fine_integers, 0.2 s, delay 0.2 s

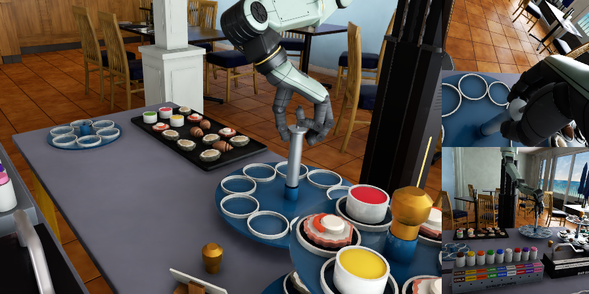R 529 383 204, 0 1 -100, -94 34 0, 32, tips 20 30 149, 30 81 150, 8 82 150, -13 48 79. Base. Camera 903 1035 517, -27 -86 -43, -96 29 1
52893,38257,20360,-18026,25702,76,3224,2033,3008,14866,3048,8113,15002,843,8171,14996,-1329,4831,7950,0,0,0

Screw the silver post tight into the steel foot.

52923,38240,20364,-17516,25984,-43,2802,1961,3041,14848,3048,7613,15002,843,7671,14996,-1332,4830,7960,14,0,1
